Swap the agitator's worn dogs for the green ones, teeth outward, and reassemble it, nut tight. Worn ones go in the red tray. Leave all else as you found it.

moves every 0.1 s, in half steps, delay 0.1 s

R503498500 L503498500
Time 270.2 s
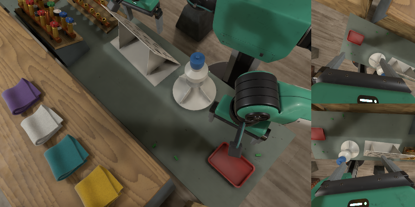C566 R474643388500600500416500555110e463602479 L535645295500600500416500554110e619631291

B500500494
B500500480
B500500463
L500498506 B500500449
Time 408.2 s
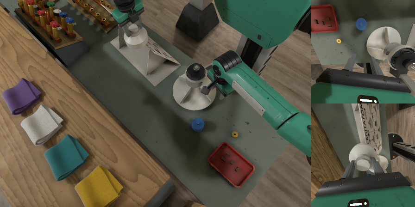C566 R458675411500600500578500563051e446628503 L541713351500600500445500583046e596642277

L552590434500454500500
L552590434500454500500
L552588434499454502500
L551588436497454501500
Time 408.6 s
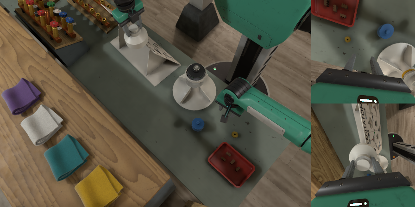C566 R458675411500600500578500563051e446628503 L552733337500600501420500559046e617653274

L546582439498458499500
L540572450500464500500
L527558465499476502500e531518508
L515542484499490502500
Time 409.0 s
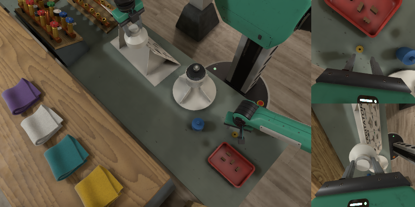C566 R458675411500600500578500563051e446628503 L561751323500600500405500532046e633660275

L505520496
L503504499500498500500
hold
hold
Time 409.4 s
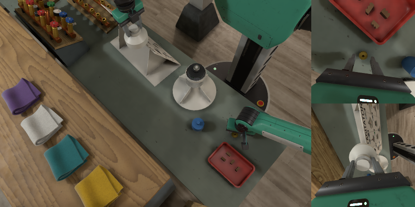C566 R458675411500600500578500563051e446628503 L563756321500600500404500527046e635662276

L502510501
L501522503
L501524503
L502520501
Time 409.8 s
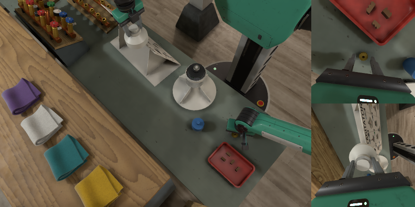C566 R458675411500600500578500563051e446628503 L563759321500600500404500527046e634663276

hold
L502502501
hold
L502498501500500500460
L500498500500500500460
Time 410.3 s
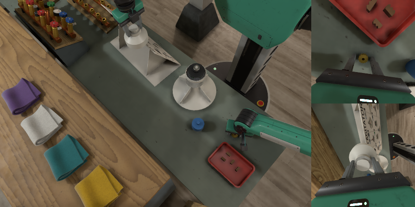C566 R458675411500600500578500563051e446628503 L563762321500600500404500527046e634664276

L500498500500500500460
L502500501500500500471
hold
hold
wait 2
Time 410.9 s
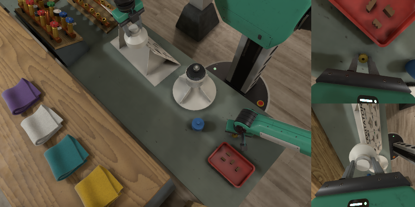C566 R458675411500600500578500563051e446628503 L563762321500600500404500527028e634664276

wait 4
L489472517498470499500
L476446534498438499500
L466430545500422500500e468502498
L467426548500416500500e462500497
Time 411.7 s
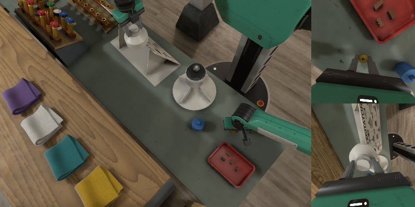C566 R458675411500600501578500563051e446628503 L560754326500600500400500497028e632665276

L466422549500414500500e453500498
L466424549500412500500
L464424548500412500500
L466426549498412499500
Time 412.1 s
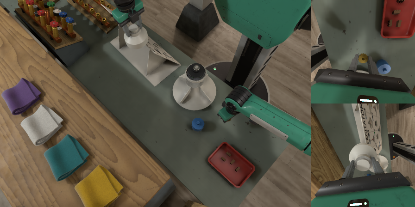C566 R458675411500600500578500563051e446627503 L552738336500600500422500438028e623665276

L467426548498412499500
L467424548500412500500e431498508
L467426548500412500500e424490510
L466424549500412500500
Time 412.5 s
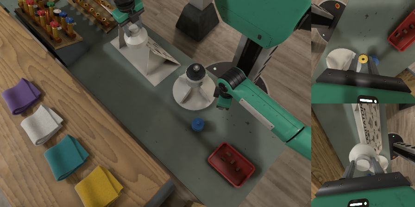C566 R458675411500600500578500563051e446628503 L545722347500600500475500403028e609666277

L464424548500412500500
L467426548500412500500
L467426548498412499500e418474521
L467426548498412499500e419440519
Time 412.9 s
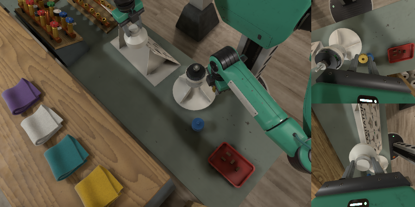C566 R458675411500600500578500563051e446628503 L537706357500600500540500408028e592664281

L464428548500412500500e424428522
L465432551499412502500
L460450558500412500500
L455470562500416500500e423462545
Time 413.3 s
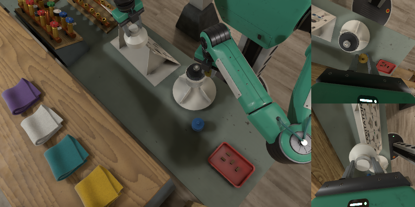C566 R458675411500600500578500563051e446627503 L529691368500600500587500451028e575651286

L459486557500428500500e437446538
L468496546500442500500
L483510530502466501500
L496520514501486503500
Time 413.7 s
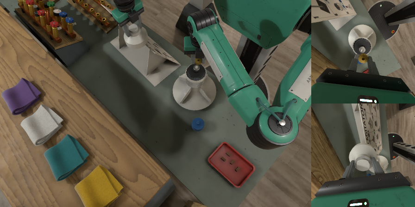C566 R458675411500600500578500563051e446628503 L520689380501600500600499498028e561642295

L502514501
L503504499500498500500
hold
hold
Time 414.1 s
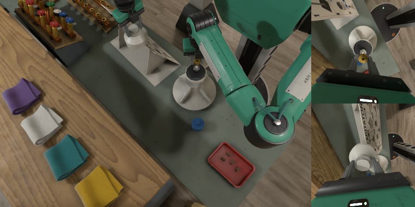C566 R458675411500600500578500563051e446628503 L520692380500600500600500501028e559644296

L503498499
L503502499
L503506499
L503510499
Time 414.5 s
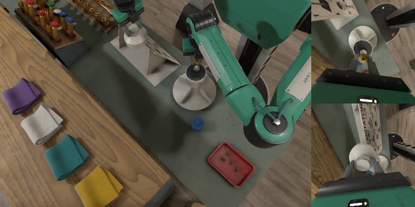C566 R458675411500600500578500563051e446628503 L520692381500600500600500501028e559644296

L503510499
L503508499
L503508499
L503510499
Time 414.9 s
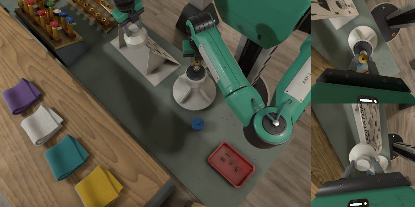C566 R458675411500600500578500563051e446628503 L520695380500600500600500501028e559646296

L503510499
L503508499
L503498499
hold
hold
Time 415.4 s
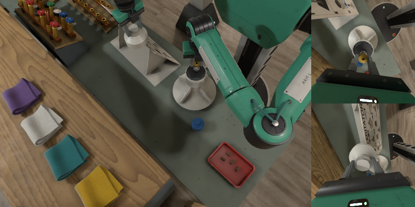C566 R458675411500600500578500563051e446628503 L520696380500600500600500501028e559647296

hold
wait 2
L504500498
L502500497
hold
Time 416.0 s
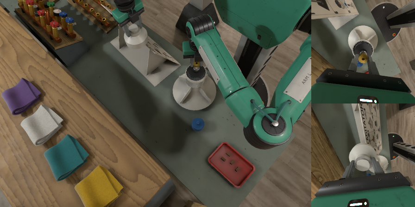C566 R458675411500600500578500563051e446628503 L520696380500600500600500501028e559647296

L504500498
L504500500
hold
L503500502
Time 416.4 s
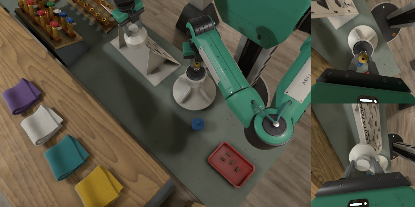C566 R458675411500600500578500563051e446628503 L520696380500600500600500501028e560647296

L502498504
hold
hold
L500498500
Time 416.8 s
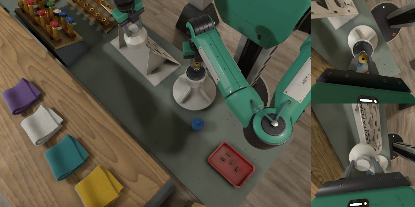C566 R458675411500600500578500563051e446628503 L520697380501600500600499501028e559647296

hold
L501498498
L501498498
hold
L502498501
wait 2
L502502501
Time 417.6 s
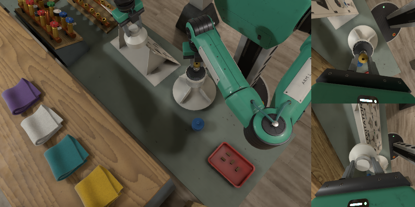C566 R458675411500600500578500563051e446628503 L520697380501600500600499501028e559647296

L502506501
L502508501
L502508501
L502508501
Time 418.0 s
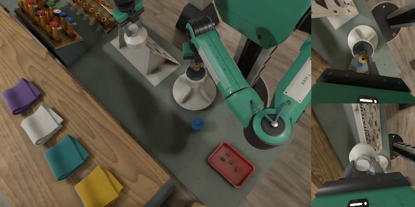C566 R458675411500600500578500563051e446628503 L520698380501600500600499501028e559648296

L502508501
L502510501
L502510501
L502498501
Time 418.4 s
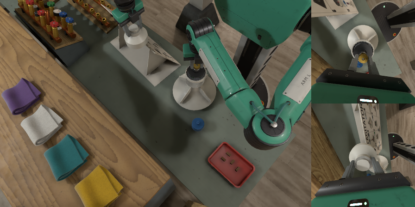C566 R458675411500600500578500563051e446628503 L520699380500600500600500501028e559649296

hold
hold
hold
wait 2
L501500503502526501500
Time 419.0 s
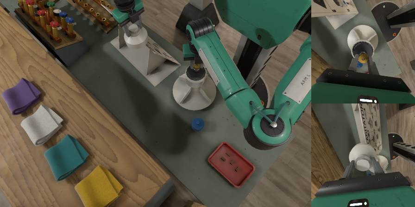C566 R458675411500600500578500563051e446628503 L520699380501600500600499501028e559649296

L501500503502554501500
L501500503502584501500
L503500502502608501500
L503500502502620501500
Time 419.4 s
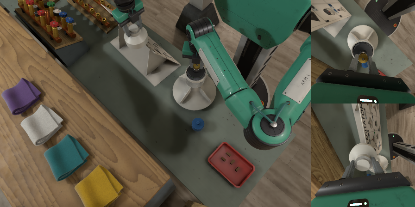C566 R458675411500600500578500563051e446628503 L520700380501600500594499466028e559648296

L503500502502622501500
L504500500502620501500
L504500500503620499500
L504500500503620499500
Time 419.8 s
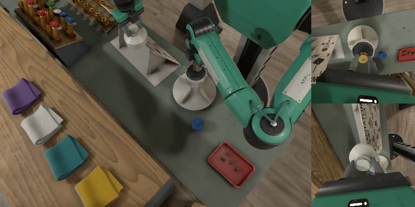C566 R458675411500600500578500563051e446628503 L520700380500600499532499405028e559648296

L506500499503622499500
L504500498503622499500
L504500498501622498500
L504500498500620500500
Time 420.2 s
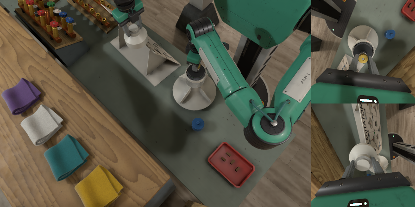C566 R458675411500600500578500563051e446628503 L520700380500600500446500416028e559647296

L502500497500620500500
L502500497501622498500
L502500497500620500500
L500500496500620500500
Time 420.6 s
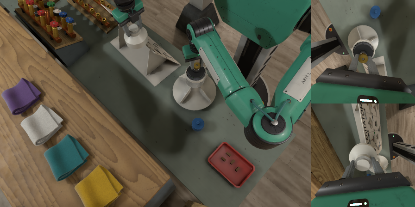C566 R458675411500600500578500563051e446628503 L520700381500600500401500490028e559647296

L500500496500620500500
L499500497500620500500e500492500
L499500497500620500500
L499500497500622500500
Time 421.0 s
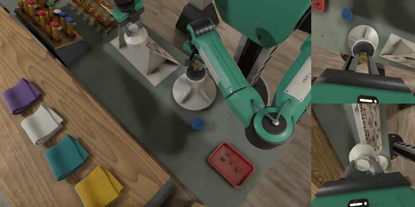C566 R458675411500600500578500563051e446628503 L520700380500600500429500571028e560646296

L498500499500622500500
L498500499502620501500
L498500499502620501500
L498500499502622501500
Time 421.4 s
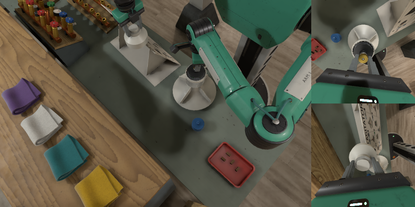C566 R458675411500600500578500563051e446627503 L520700380501600500511500599028e559645296

L499500502502612501500
L499500502502570501500
L499500502502526501500
hold
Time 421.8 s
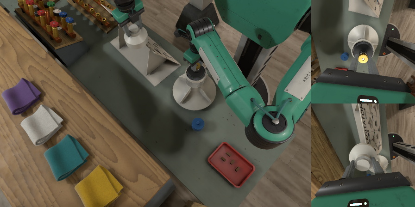C566 R458675411500600500578500563051e446627503 L520700380500600499576500565028e559644296

hold
L499500502502448501514
L500498500502398501509
L500498500502378501500
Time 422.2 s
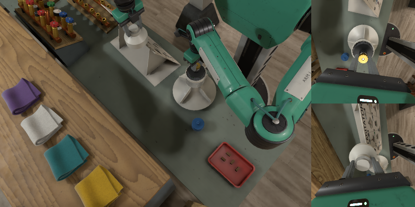C566 R458675411500600500578500563051e446628503 L520700380500600500568500573032e559645296

L504498500500378500500e502496497
L504498500500378500500
L504498500500380500500
L503498499500380500505
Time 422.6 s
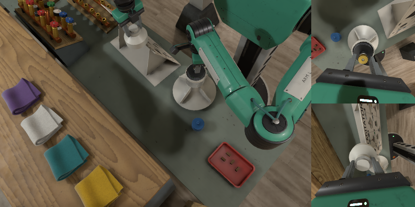C566 R458676411500600500578500563051e446629503 L520700380500600500485500599042e559644296

L503500499500380500500
L503498499498380499500
L503498499498380499500
L503498499499378502500
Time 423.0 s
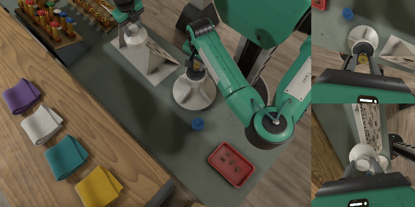C566 R458675411500600500578500563051e446628503 L520700380500600500414500551037e559645296

L503500499499380502500
L504500500500380500500
L503498502500380500500
L502498501499378502500
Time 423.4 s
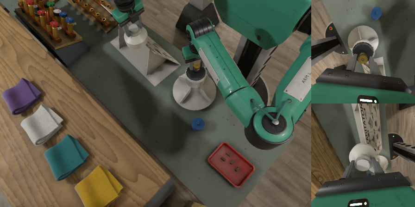C566 R458675411500600500578500563051e446628503 L520700380500600500407500464037e559646296

L503498499499378502500
L503498499500380500500
L503498499500380500500
L504500500500378500500
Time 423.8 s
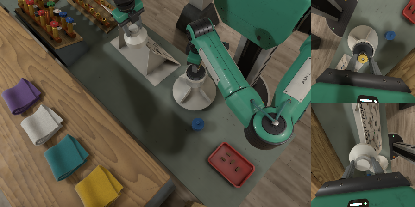C566 R458675411500600500578500563051e446628503 L520700380500600500470500405037e560646296

L504500500500380500500
L503498499498380499500
L502498501498378499500
L502498501500378500500
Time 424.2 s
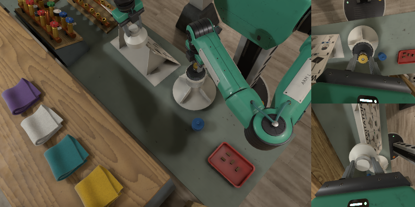C566 R458675411500600500578500563051e446628503 L520700380500600500556500417037e560647296

L503498499499384502500
L503498499498404499500
L504500500500434500463
L504500500500488500500
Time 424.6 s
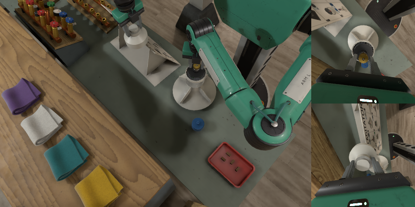C566 R458675411500600500578500563051e446628503 L520700380500600500599500485037e559648296

L503500499500540500500
L503498499500582500500
L503498499500608500500
L503498499500618500500
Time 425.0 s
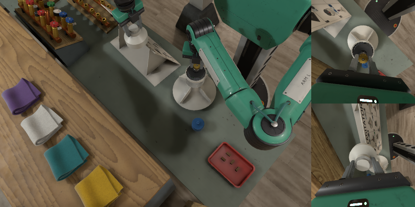C566 R458675411500600500578500563051e446628503 L520700380500600500594500466028e560648296

L503498499500622500500
L503498499500622500500
L503500499502620501500
L503500499502622501500
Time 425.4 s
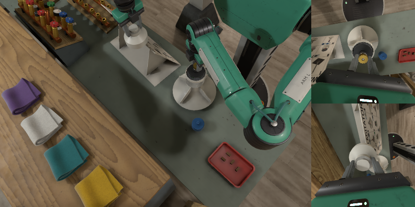C566 R458675411500600500578500563051e446628503 L520700380500600500533500406028e559648296

L503498499500622500500
L503498499500620500500e501492498
L503500499503620499500
L503500499501622498500
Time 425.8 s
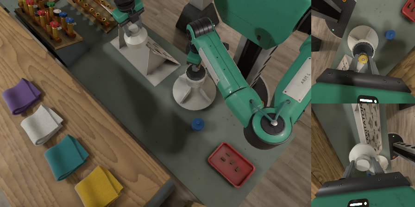C566 R458675411500600500578500563051e446628503 L520700380500600499447499415028e559647296

L503498499501622498500
L503498499501620498500
L501498498503620499500
L501498498503620499500
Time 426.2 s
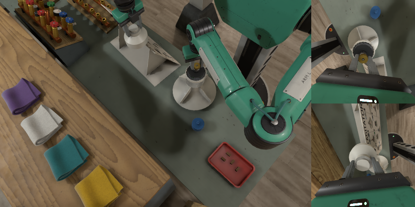C566 R458675411500600500578500563051e446628503 L520700380500600499401500489028e559646296

L501498498500620500500
L501500498500622500500
L501500498500620500500
L501500498500620500500
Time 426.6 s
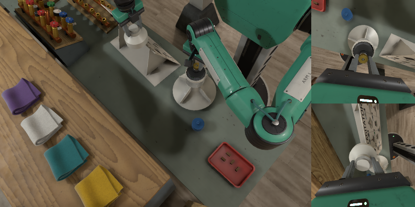C566 R458675411500600500578500563051e446628503 L520700380500600500429500571028e560646296

L501500498500622500500
L501500498500620500500
L501500498502620501500e500490500
L501500498502622501500
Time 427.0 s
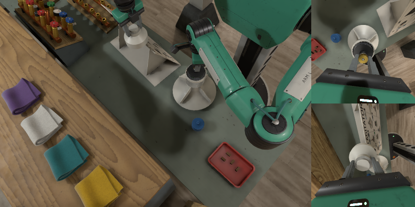C566 R458675411500600500578500563051e446628503 L520700380500600500511500599028e559645296

L501500498502612501500
L501498498502572501500
hold
hold
